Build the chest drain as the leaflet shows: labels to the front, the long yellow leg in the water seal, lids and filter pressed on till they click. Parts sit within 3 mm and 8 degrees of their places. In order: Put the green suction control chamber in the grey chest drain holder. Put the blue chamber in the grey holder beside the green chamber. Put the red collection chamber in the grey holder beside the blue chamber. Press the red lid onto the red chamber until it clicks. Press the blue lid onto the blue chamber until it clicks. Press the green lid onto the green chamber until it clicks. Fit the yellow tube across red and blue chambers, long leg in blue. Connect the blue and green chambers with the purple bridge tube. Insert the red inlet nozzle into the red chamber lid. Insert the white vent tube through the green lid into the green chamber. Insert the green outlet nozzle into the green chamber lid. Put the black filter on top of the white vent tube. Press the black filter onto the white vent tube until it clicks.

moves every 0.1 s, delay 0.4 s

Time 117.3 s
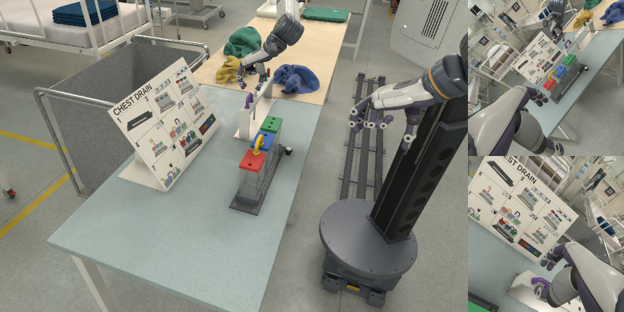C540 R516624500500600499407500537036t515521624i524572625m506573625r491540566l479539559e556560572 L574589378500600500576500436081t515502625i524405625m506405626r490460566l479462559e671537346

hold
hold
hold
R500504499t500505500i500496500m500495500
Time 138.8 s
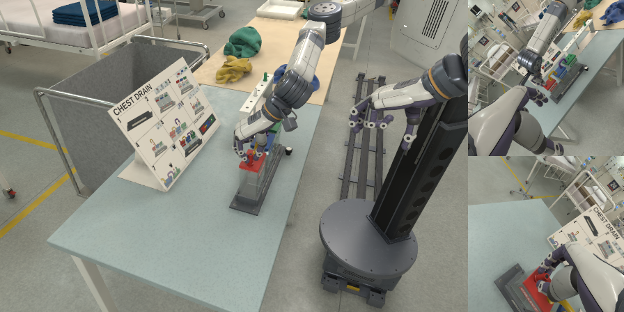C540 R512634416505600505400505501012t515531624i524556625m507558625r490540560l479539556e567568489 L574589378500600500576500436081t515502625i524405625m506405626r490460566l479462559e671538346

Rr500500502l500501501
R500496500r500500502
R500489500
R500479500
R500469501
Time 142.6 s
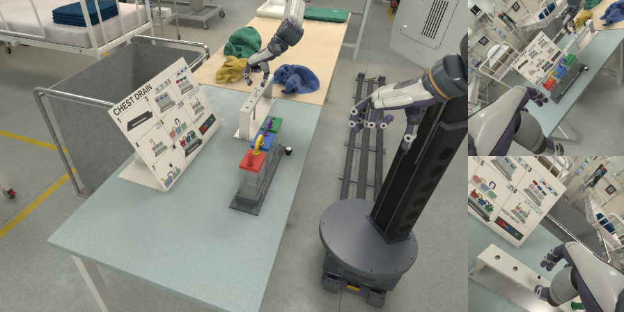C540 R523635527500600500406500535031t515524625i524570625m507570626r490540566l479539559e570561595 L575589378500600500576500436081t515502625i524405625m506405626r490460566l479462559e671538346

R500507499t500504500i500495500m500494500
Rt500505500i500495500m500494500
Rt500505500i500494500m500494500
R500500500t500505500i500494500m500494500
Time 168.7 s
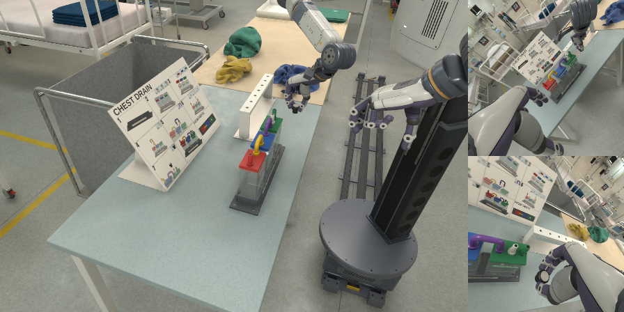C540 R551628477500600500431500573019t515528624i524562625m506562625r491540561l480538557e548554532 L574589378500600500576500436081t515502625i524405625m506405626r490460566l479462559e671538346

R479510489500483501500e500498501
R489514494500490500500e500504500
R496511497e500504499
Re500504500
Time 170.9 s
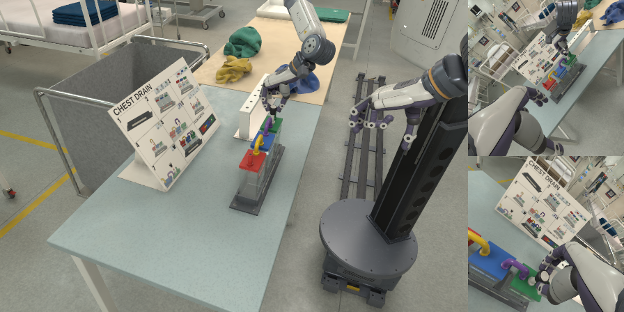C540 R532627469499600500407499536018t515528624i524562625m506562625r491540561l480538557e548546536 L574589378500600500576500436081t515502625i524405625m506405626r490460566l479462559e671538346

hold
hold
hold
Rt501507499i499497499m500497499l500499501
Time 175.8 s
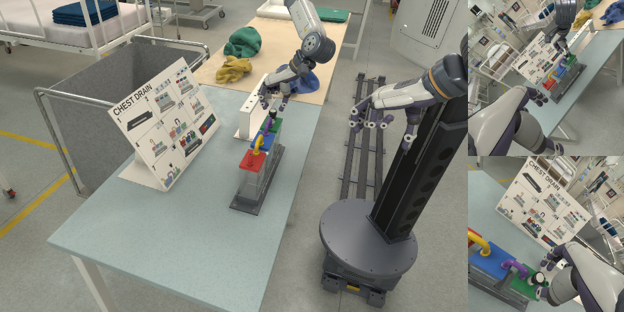C540 R533626469500600500407500536033t515523625i524571625m506571625r490540566l478539560e548547536 L575589378500600500576500436081t515502625i524405625m506405626r490460566l479462559e671537346

Rt499500500i500495500m501500500
Rt500502499i499499500m500498499
Rt500508498i499498499m500496498r500500499l500500499
R500499500t501514496i499496498m500494497r500500497l501500497
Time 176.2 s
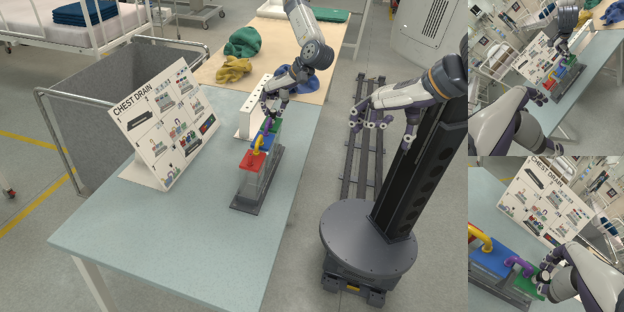C540 R533630468500600500407500536022t515528625i524565625m506566626r490540566l478539560e548549535 L574589378500600500576500436081t515502625i524405625m506405626r490460566l479462559e671537346

R500497500t501512497m500494498
R500496500r500500497l501501497
R500496500r500500497l501501497
hold
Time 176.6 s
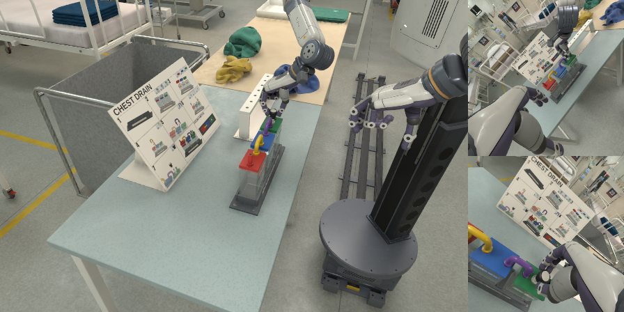C540 R533630468500600500407500536021t515528625i524563626m506565625r490540566l478539559e548549535 L574589378500600500576500436081t515502625i524405625m506405626r490460566l479462559e671537346

Rr500500497l500500498
hold
Rr500501497l500500498
hold
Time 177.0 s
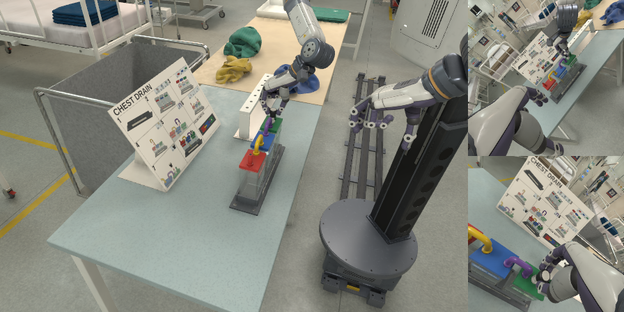C540 R533629468500600500407500536019t515530624i524563625m506565625r490540562l479540556e548549535 L574589378500600500576500436081t515502625i524405625m506405626r490460566l479462559e671537346

R500502500
R500505500r500501498l500501499
R500506500
hold
Rr499501499l500501499
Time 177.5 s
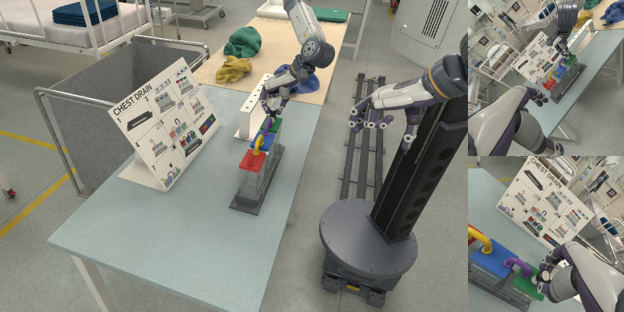C540 R533629468500600500407500536019t515530624i524563625m506565625r490541558l479540552e548549535 L574589378500600500576500436081t515502625i524405625m506405626r490460566l479462559e671537346

hold
hold
Rt501505499i500498500m500497499
Rt500501500i500499500m500499500r501500500
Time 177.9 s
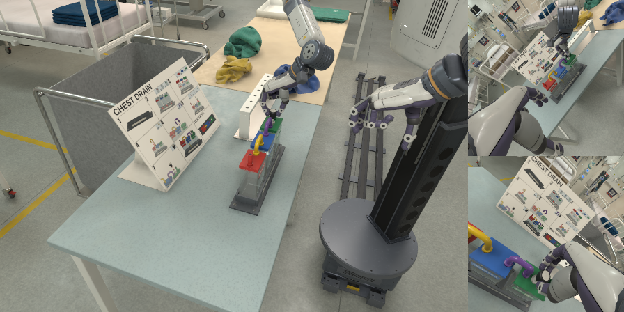C540 R533631468500600500407500536019t515530624i524563625m506565625r490542556l478541551e548550535 L574589378500600500576500436081t515502625i524405625m506405626r490460566l479462559e671537346

Rt500498500i500502500m500502500
Rt500496500i500504500m500504500
Rt500490500i500511500m500511500r500499502l500499501
Rt500486500i500515500m500514500r500498506l500499503
Ri499511500m500510500r499499505l501497504
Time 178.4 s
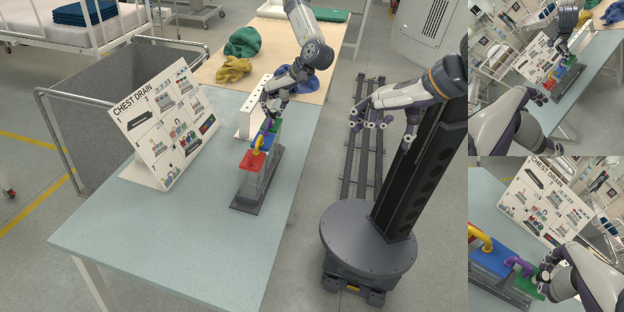C540 R533631468500600500407500536021t515529625i524563625m506565626r490542556l478542551e548550535 L574589378500600500576500436081t515502625i524405625m506405626r490460566l479462559e671537346

Rt500494500l501499505
Rr500500502
Rr500500502l500500502
R500496500r500500502l500500502
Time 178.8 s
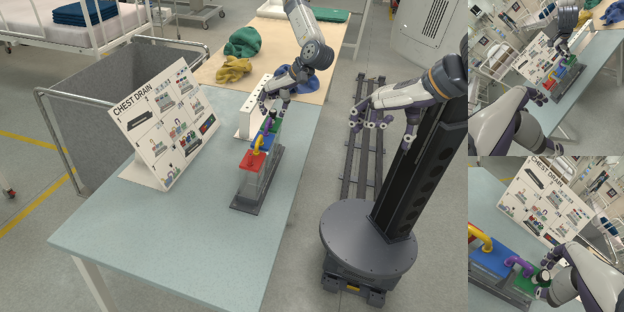C540 R533631468500600500407500536045t515517625i524576625m506578626r491541560l478541553e548550535 L574589378500600500576500436081t515502625i524405625m506405626r490460566l479462559e671537346

R500490500r500500502e500490500 Le500501500
R501479501r500500502l500500502
R502469503r500500502
R504461511
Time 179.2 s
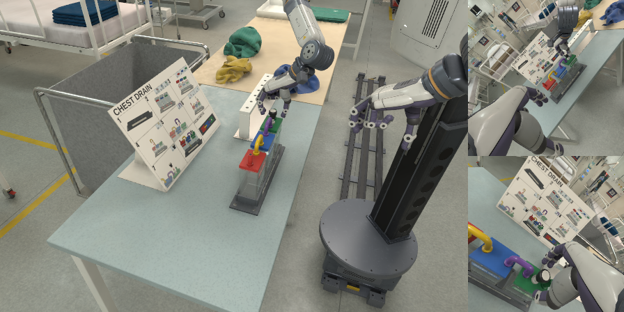C540 R533631468500600500407500536051t515514625i523579625m507580626r490541563l479539557e548550535 L574589378500600500576500436081t515502625i524405625m506405626r490460566l479462559e671537346

R508457522e503474527
R512459534e506471535
R516464541r500499501
R517473544
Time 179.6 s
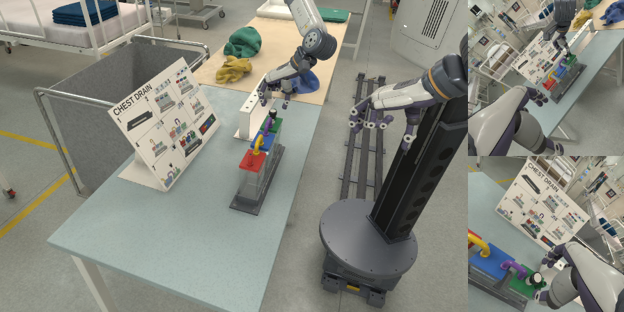C540 R533621469500600500407500536051t515514625i523579625m507580626r490541565l478539559e548545537 L574589378500600500576500436081t515502625i524405625m506405626r490460566l479462559e671538346

R515480541
R511491532
R508501521
R504506511
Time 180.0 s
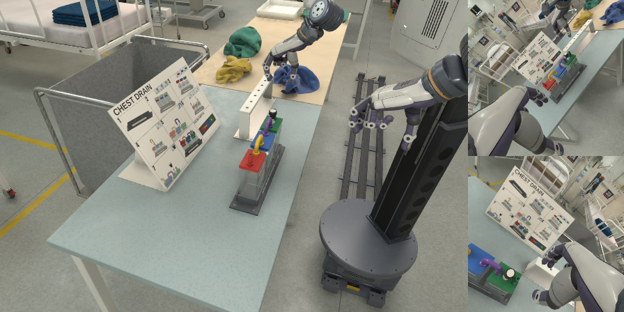C540 R538606483499600500407500536051t515514625i523579625m507580626r490540566l478539559e550534550 L574589378500600500576500436081t515502625i524405625m506405626r490460566l479462559e671538346

R501504504501500500500
hold
hold
hold
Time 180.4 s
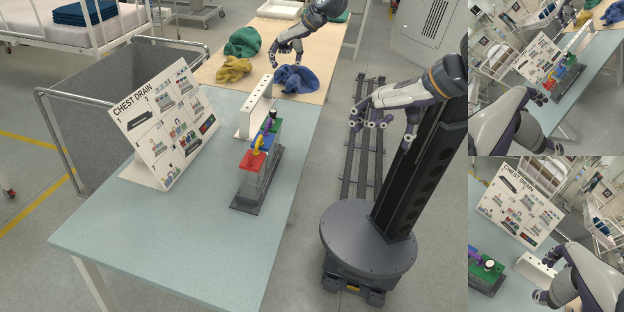C540 R543603494500600500407500536051t515514625i523579625m507580626r490540566l478539559e554532564 L575589378500600500576500436081t515502625i524405625m506405626r490460566l479462559e671538346

hold
hold
R500500500
hold
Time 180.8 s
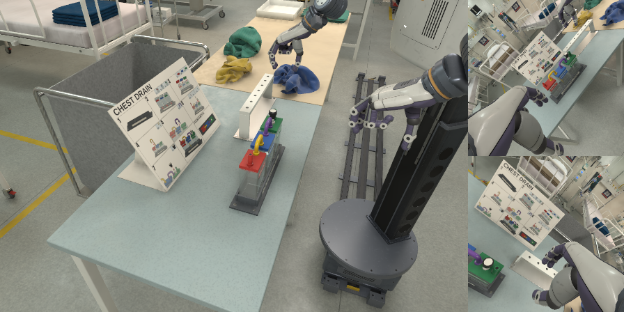C540 R543603495499600500407499536051t515514625i523579625m507580626r490540566l478539559e554532565 L574589378500600500576500436081t515502625i524405625m506405626r490460566l479462559e671538346

hold
hold
hold
hold
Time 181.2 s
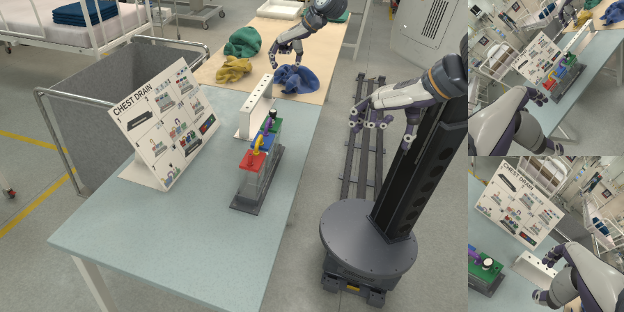C540 R543603495500600500407499536051t515514625i523579625m507580626r490540566l478539559e554532565 L574589378500600500576500436081t515502625i524405625m506405626r490460566l479462559e671538346

hold
hold
hold
hold
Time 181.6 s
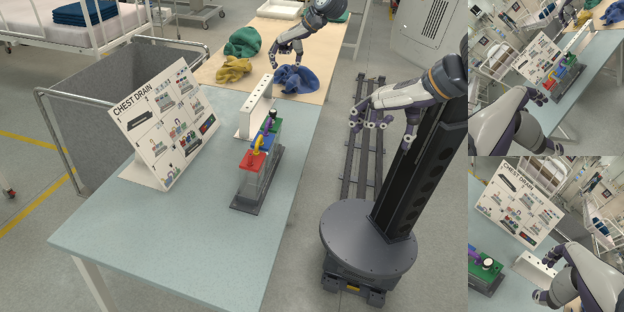C540 R543603495500600500407499536051t515514625i523579625m507580626r490540566l478539559e554532565 L574589378500600500576500436081t515502625i524405625m506405626r490460566l479462559e671538346

done
